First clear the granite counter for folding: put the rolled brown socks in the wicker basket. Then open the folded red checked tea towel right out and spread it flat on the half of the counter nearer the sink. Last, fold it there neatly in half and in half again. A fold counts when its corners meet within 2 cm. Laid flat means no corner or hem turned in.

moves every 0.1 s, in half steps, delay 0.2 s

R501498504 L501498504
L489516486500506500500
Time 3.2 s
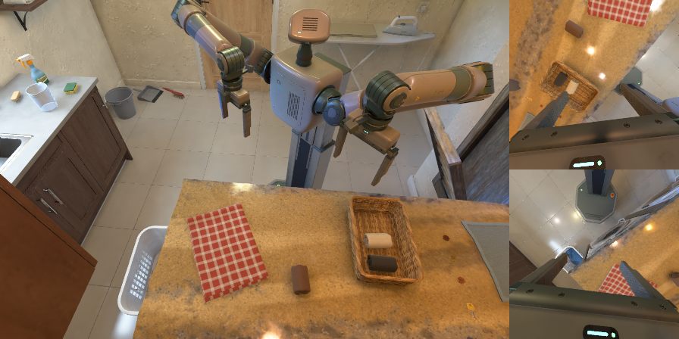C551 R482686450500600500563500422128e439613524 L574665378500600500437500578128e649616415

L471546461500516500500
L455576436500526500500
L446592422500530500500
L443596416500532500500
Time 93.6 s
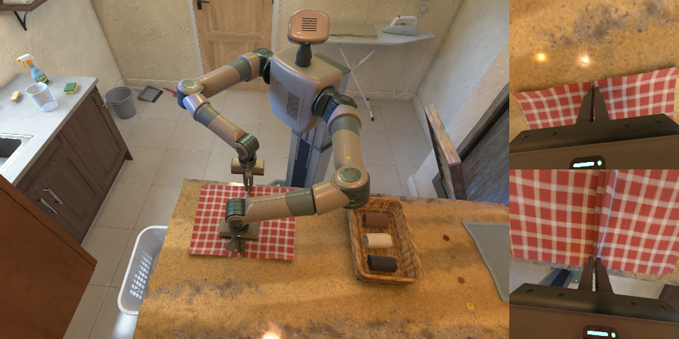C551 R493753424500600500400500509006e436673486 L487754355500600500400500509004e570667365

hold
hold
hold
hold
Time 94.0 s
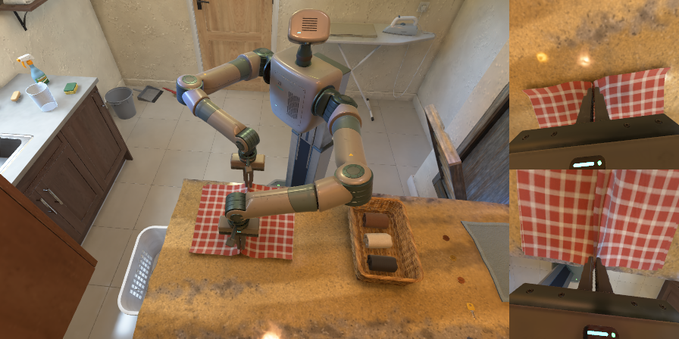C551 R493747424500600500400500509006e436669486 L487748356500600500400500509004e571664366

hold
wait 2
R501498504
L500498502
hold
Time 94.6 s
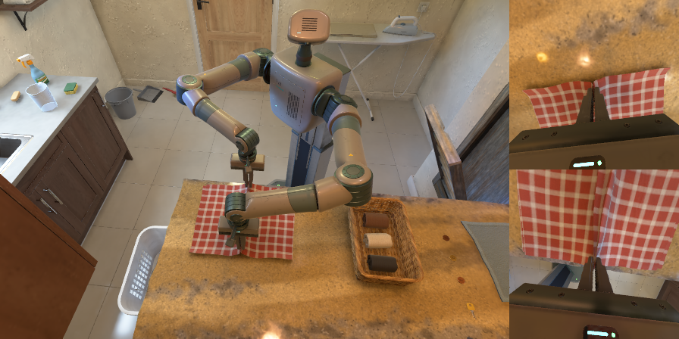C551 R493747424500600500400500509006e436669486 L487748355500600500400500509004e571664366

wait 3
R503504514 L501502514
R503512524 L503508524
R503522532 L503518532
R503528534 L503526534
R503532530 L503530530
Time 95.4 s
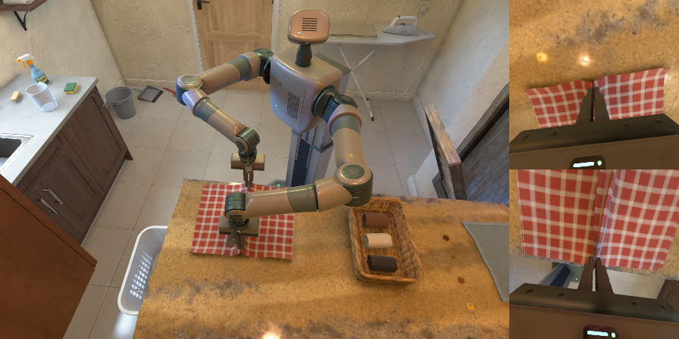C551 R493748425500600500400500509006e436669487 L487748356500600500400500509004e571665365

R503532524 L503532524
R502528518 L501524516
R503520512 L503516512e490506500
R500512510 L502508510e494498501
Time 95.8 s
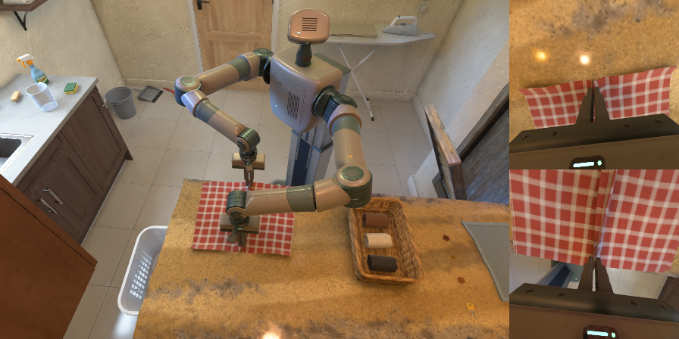C551 R494753430500600500400500509006e434672488 L487753361500600499400500509004e571666365

R502504508500500500514 L502502510e492496502
R500502510 Le494500501
R502502508500500500519 L500500508
R500500508 L500500508
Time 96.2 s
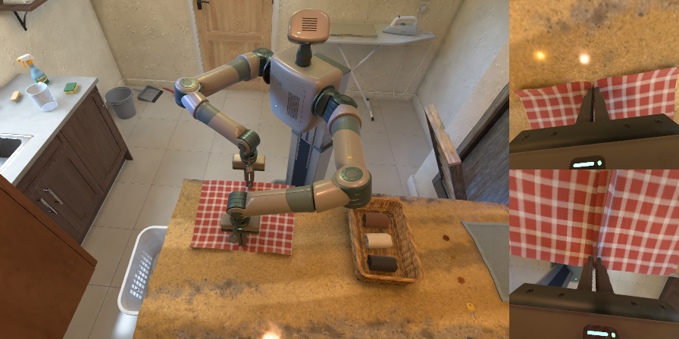C551 R494755431500600500400500509019e433674488 L488755362500600500400500509004e571666365

R502500508500500500518
L500500508
R502500508500500500518 L500500508
R502500510 L502500508
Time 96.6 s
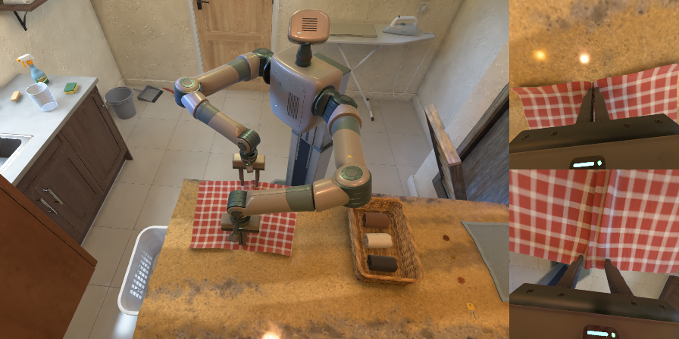C551 R494755432500600500400500509056e433674489 L488755363500600500400500509004e570666365

R502500510500500500504 L502500508
R500500510 L502500510
R500502510 L501500512
R501502514 L501500514
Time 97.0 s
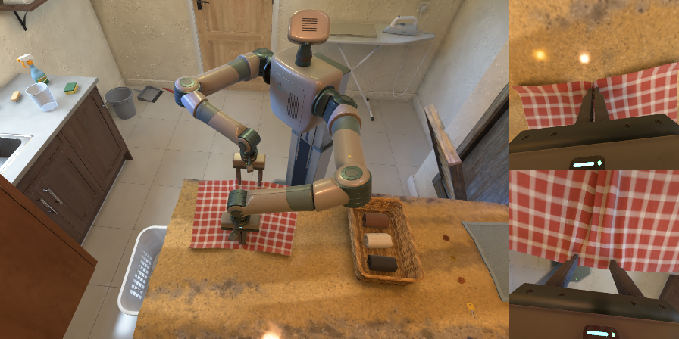C551 R494755433500600500400500509077e432674489 L488755364500600500400500509004e570666365

R501500516 L501500514
R501500516 L501500514
R501500514 L501500514
R503494512
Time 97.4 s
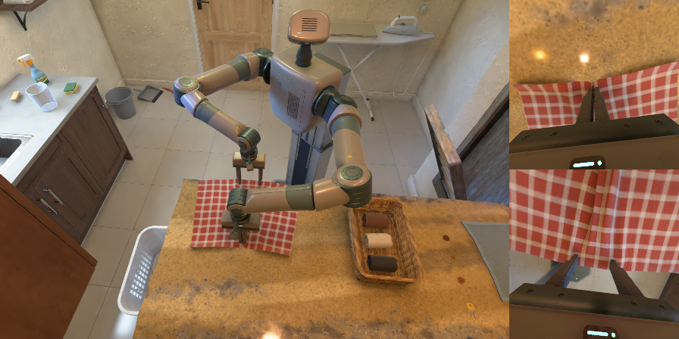C551 R494755434500600500400500509077e432673490 L488755365500600500400500509004e571666365

R502486508
R501470506e502476502
R501456504
R501446504
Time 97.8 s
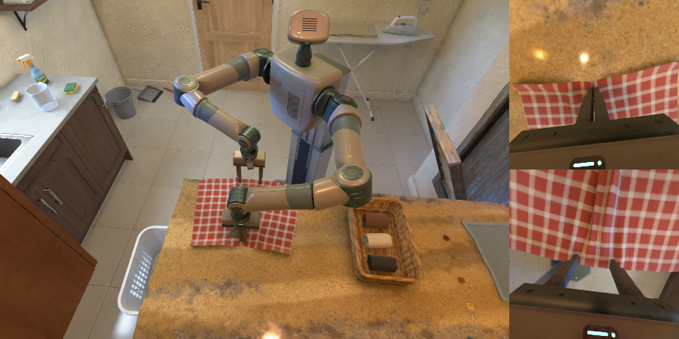C551 R494755435500600500400500509078e431673490 L488755366500600500400500509004e571666365

R501446504
R499458504
hold
hold
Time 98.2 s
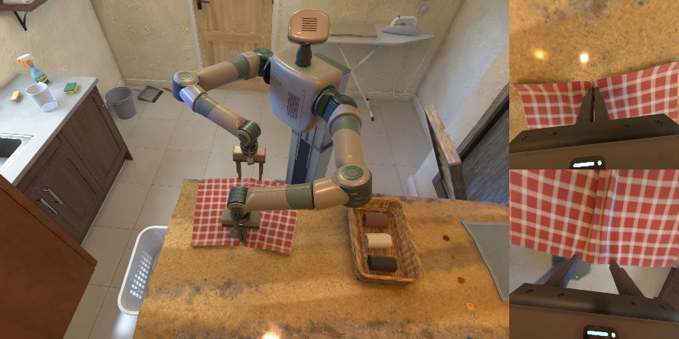C551 R494748436500600500400500509078e432667491 L488755366500600500400500509004e571666365

L501500504
R500498502
hold
hold
hold
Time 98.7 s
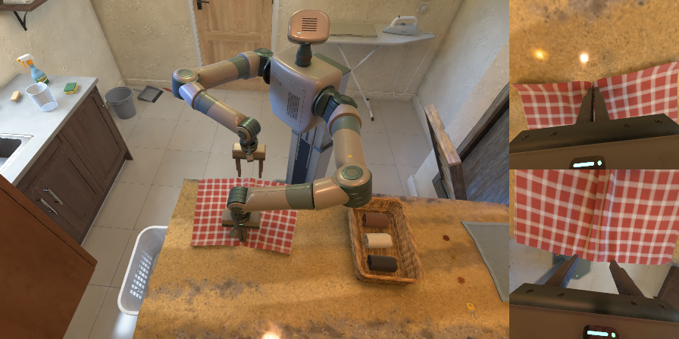C551 R494745436500600500400500509078e432666492 L488755366500600500400500509004e571666365

R500500502
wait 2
R502496508493504479497
R503494514487508458493
R500492520481512441500
R499490523480514435496
R501488522479514433500 L499500504
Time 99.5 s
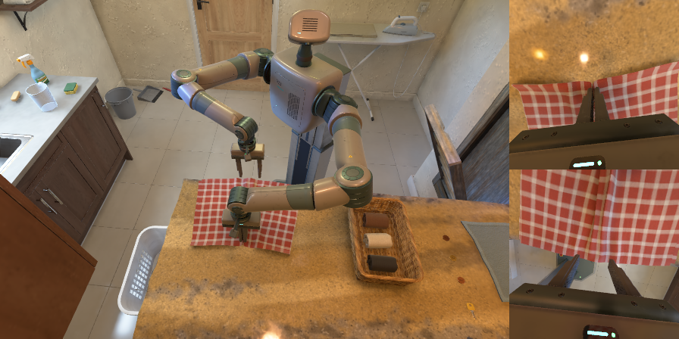C551 R495745436508600498401508510071e427669496 L488755366500600500400500509004e571666365

R505486521481514432496
R504484520481514432500
R502484520481514432496
R498482521479514433500
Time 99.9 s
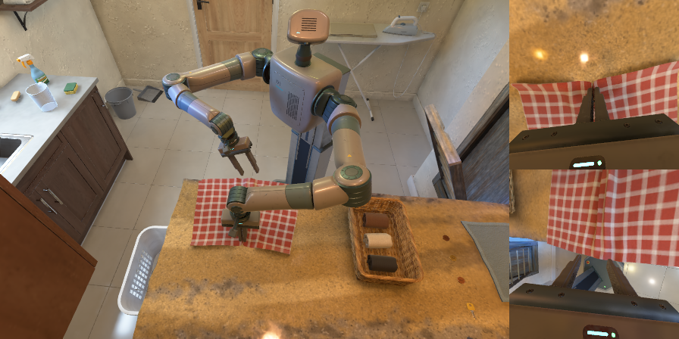C551 R495743439543589485412545514063e413686516 L488755367500600500400500509004e571666365

R498482521479514433496
R496482521479514433500
R498482519480516435497
R497486515478520439500
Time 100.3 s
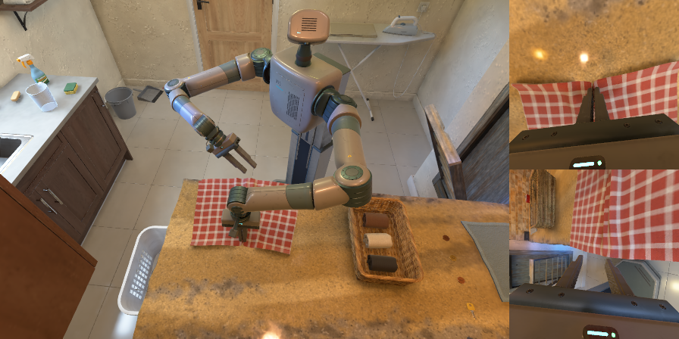C551 R495740442570565472435575513055e408706536 L488755367500600500400500509004e571666365

R497494513480526445500
R498506509481540459500
R497518507483552471500
R498524502486558483500
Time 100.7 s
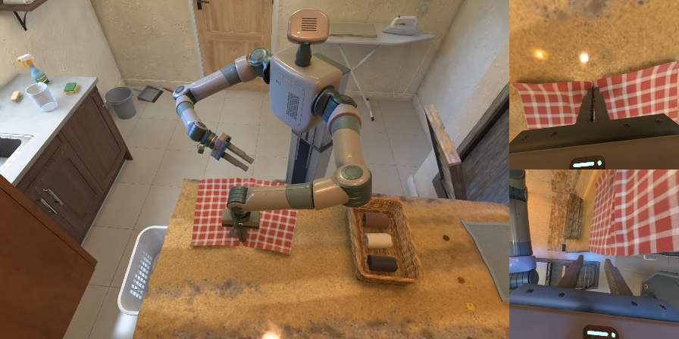C551 R494738444584534458466594508052e412727553 L488755367500600500400500509004e571666365

R500528502489556486500
R500524502490550490500
R502518502492540492500e507504539
R505510503492530492500e523532532
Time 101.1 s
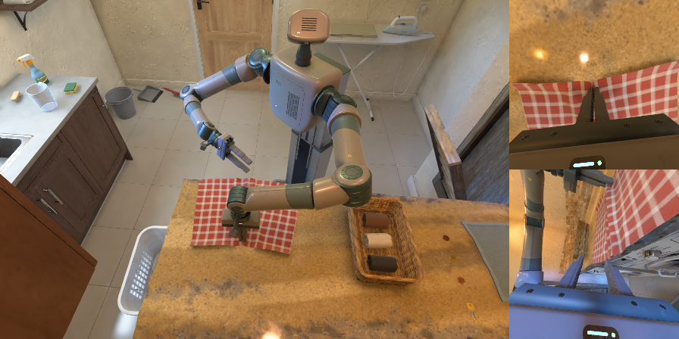C551 R494742445571519432481598508052e415735569 L488755367500600500400500509004e571666365

R507506505492524493500e549574534
R505508503492522493500
R502510502495522495500
R500514500495526495500
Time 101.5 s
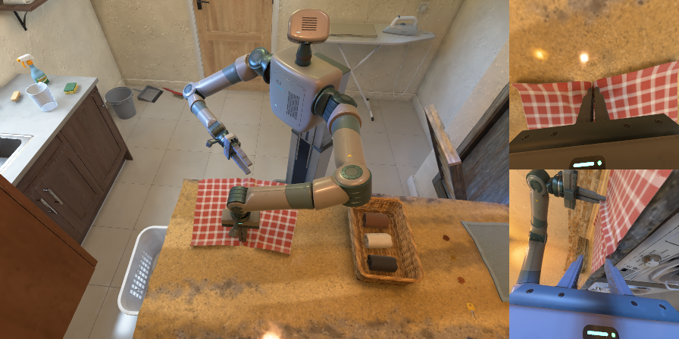C551 R494745445557513419488599507052e418738576 L488755367500600500400500509004e571666365

R498516500495532495500
R498518502492536493500
R497522503492540492500
R495524503492544492500
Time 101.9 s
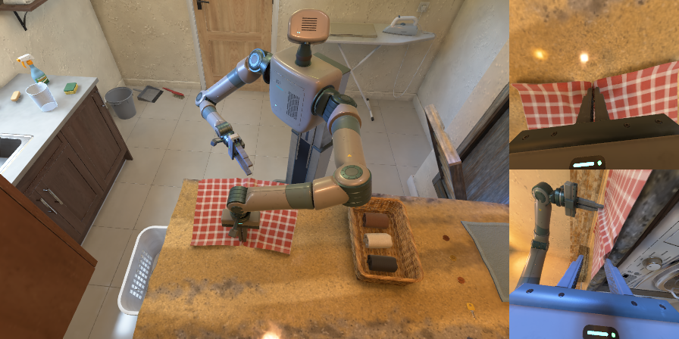C551 R494747445546509412491599506052e433757582 L488755367500600500400500509004e571666365

R495528505492550490500e720610542
R495526507492546492500e714588535
R497518507494534493500e654554521
R497510505e584526508
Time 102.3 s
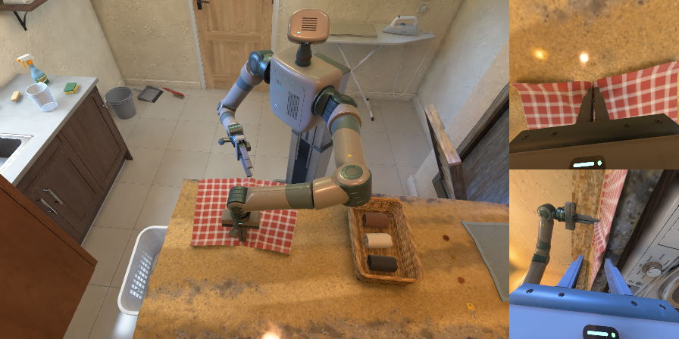C551 R494751445525503403497600503052e462776589 L488755367500600500400500509004e571666365

hold
hold
hold
hold
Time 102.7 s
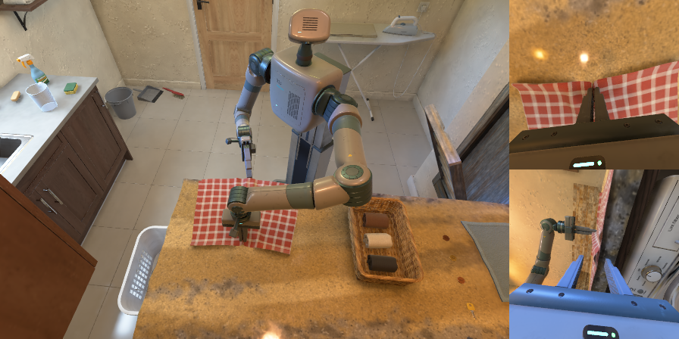C551 R493754446511501401500600501052e481783592 L488755367500600500400500509004e570666365

R504498481e510510473
R504496460498500500497e524518450
R504492446e534526431
R505488448500500500488e540524430
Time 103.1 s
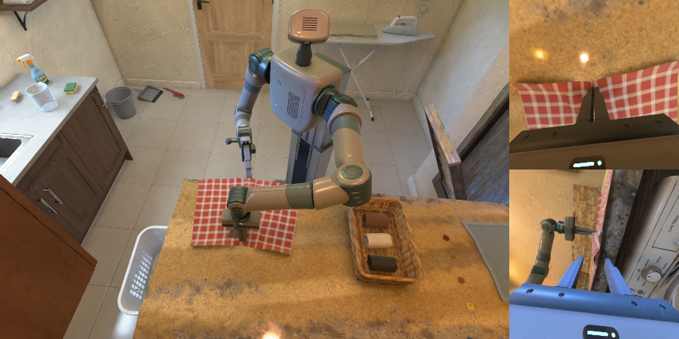C551 R493754444511500401500600500052e483784589 L488755367500600500400500509004e570666365

R504478464e542520440
R502470481e543516452
R501470485e538514457
R501476485e530510461
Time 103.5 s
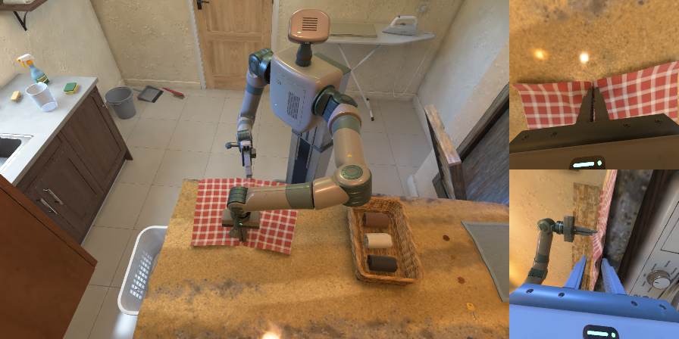C551 R494752436511500401500600500036e490788579 L488755367500600500400500509004e570666365

R501486485e518506469
Re508504480
R500492490496500501497
R500492492496500501500
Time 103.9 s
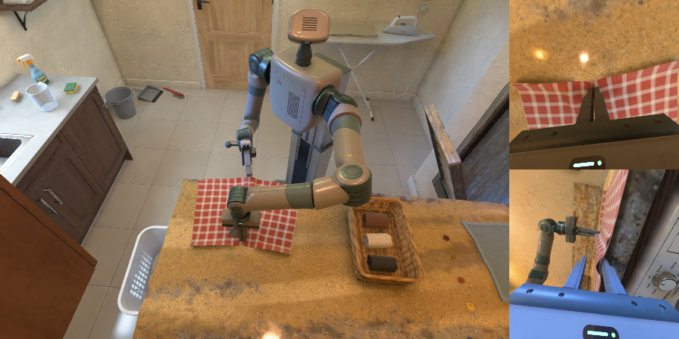C551 R494749435511501401500600501037e494789576 L488755367500600500400500509004e570666365

hold
hold
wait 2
R502488498e504500499
R501486504e511500502
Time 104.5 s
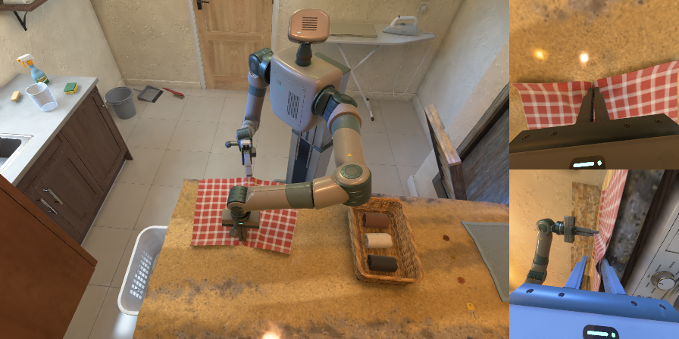C551 R494749435511503401500600503035e495789575 L488755367500600500400500509004e570666365

R501482506e516502499
R501480506e517504494
R500486502e514504491
R500490498
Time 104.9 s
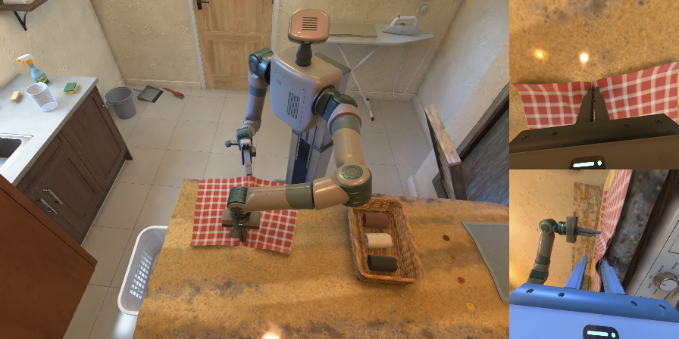C551 R494747435511501401500600501034e496789575 L488755366500600500400500509004e570666365

R500496492
R502498489
R502498491
hold
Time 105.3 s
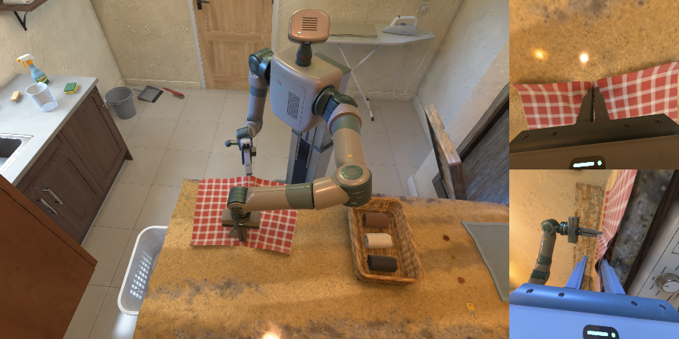C551 R494746434511500401500600500034e499790573 L488755367500600500400500509004e570666365

hold
hold
R501502504
R502506502500500500495
R504510501
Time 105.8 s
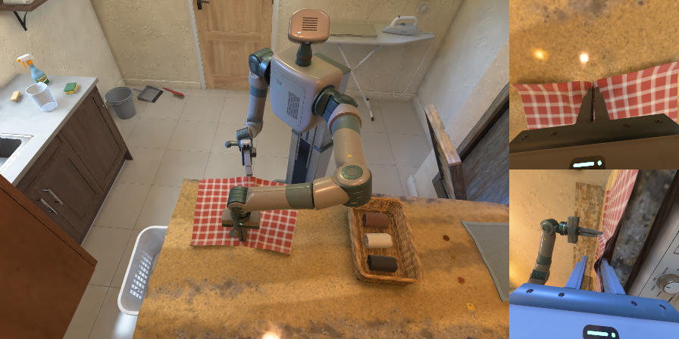C551 R494746433511500401500600500034e499790572 L488755367500600500400500509004e570666365

R506510499500500500491
R504510499
R502510498500500500493
R500510500
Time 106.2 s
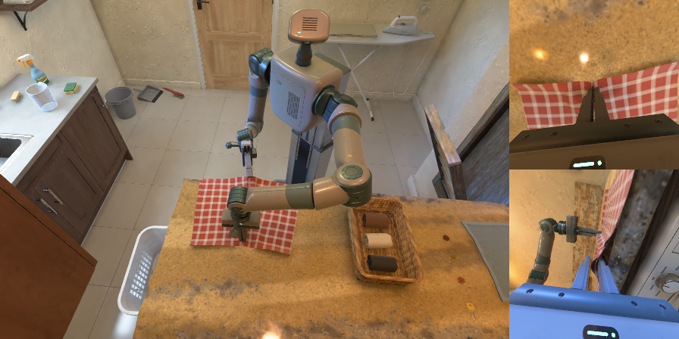C551 R495748432511500401500600500020e500790572 L488755367500600500400500509004e570666365

R500510502500500500493
R500508502500500500493
R500508502
R500506502
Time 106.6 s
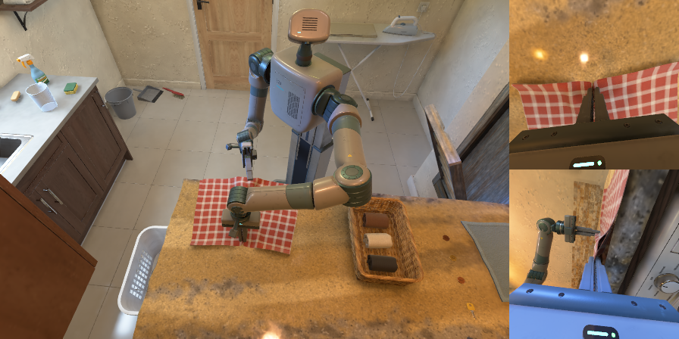C551 R495750432511501401500600500003e500790573 L488755367500600500400500509004e570666365

hold
R501502504
hold
hold
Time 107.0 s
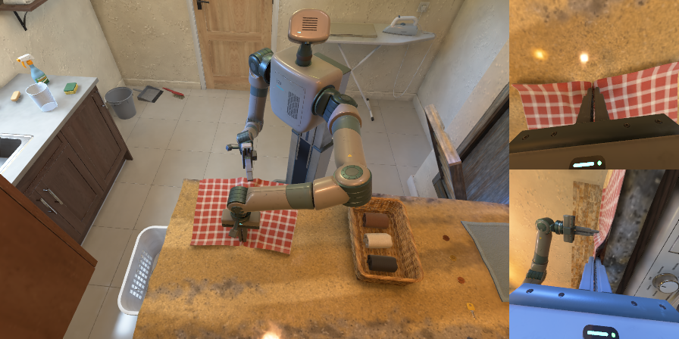C551 R495751432511501401500600501003e500790573 L488755367500600500400500509004e570666365

hold
R491470498 L492478492500500502500
R480440494e476502456 L480452482501500506500
R463412490 L463426473500500510500
R450402488 L449414472501500514500
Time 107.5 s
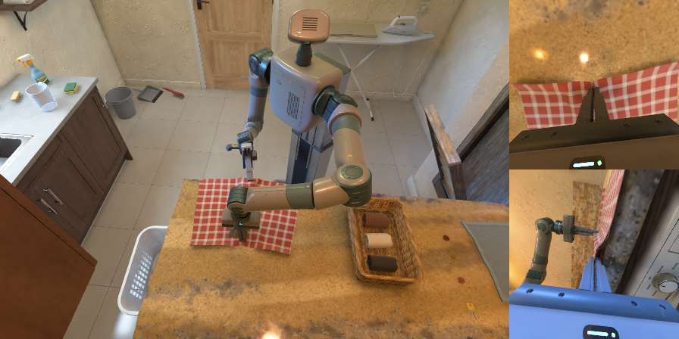C551 R495751432511501401500600501003e500790573 L488755366500600500400500509004e570666365

R436398487 L434406478501500516500
R424396488498500500500e404478417 L420400481502500518500
R412396491e387468423 L411398485501500522500
R406398492e378460429 L405400486501500524500
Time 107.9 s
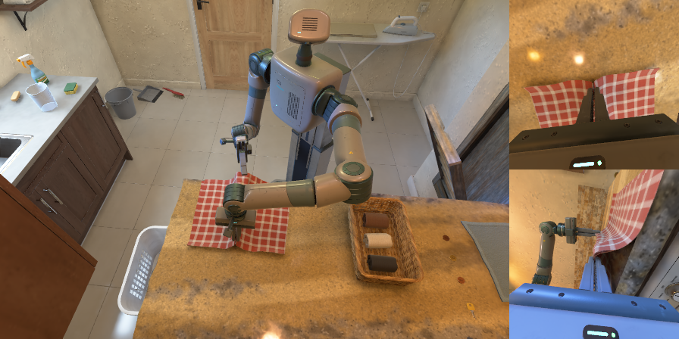C551 R488736430511501401500600501003e492790561 L481743362493600501401493509004e569662366

R402402493e378452437 L402404491502500526500
R400406493 L400408491503500530500
R396408494 L396410494501500533500
R393412497 L394414495501500534500
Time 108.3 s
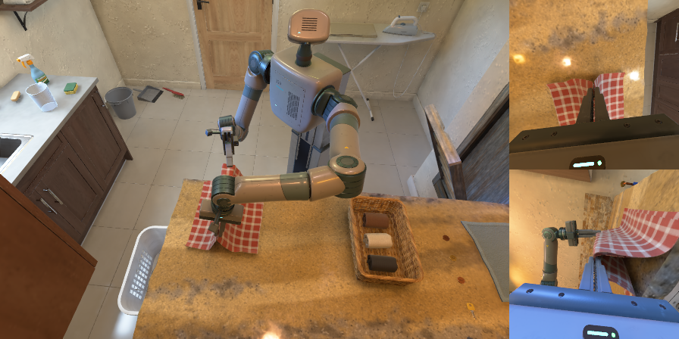C551 R473720428511500401500600500003e474784550 L466727359481598502402481509004e563658368

R387418498 L389420498501500534500
R382426501 L383428499503498534500
R376440503e403432505 L376440503503500534500e431504521
R372452506 L372452504503500532500
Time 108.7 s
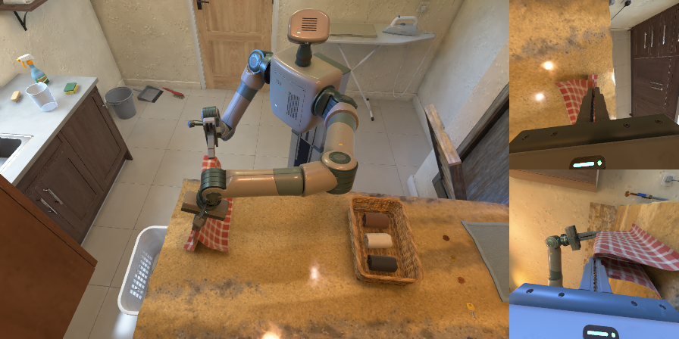C551 R456706426511500401500600500003e455774543 L449714357464593504407464508004e557657370

R368466506 L368466506501500533500
R365476509 L367476509501498533500
R365486509 L365486509501498533500
R363490512 L365492509501500533500
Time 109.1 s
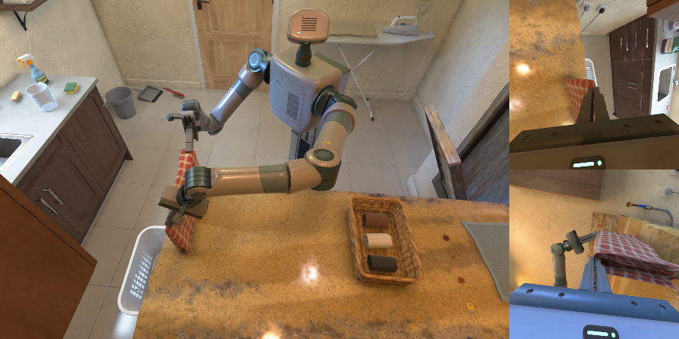C551 R435698426511500401500600500003e441764545 L428705357448585506415448507004e546657374

R365492511 L365494509503500532500
R371494510 L373494509503500530500
R408494508 L410496508501498522500
L452496504
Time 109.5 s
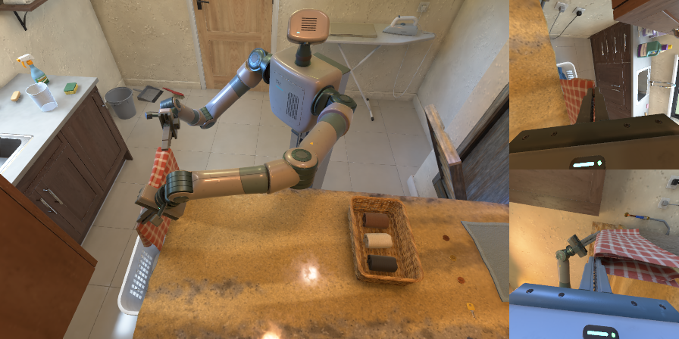C551 R413697427511500401500600500003e432756549 L406704358434575507425434507004e531663380

hold
hold
hold
hold
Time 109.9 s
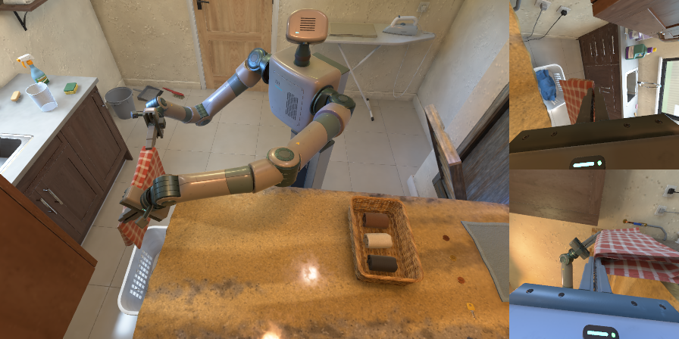C551 R401696428511500401500600500003e428752549 L393703359428569507431427506004e523667384

R500498500
hold
L504500501
hold
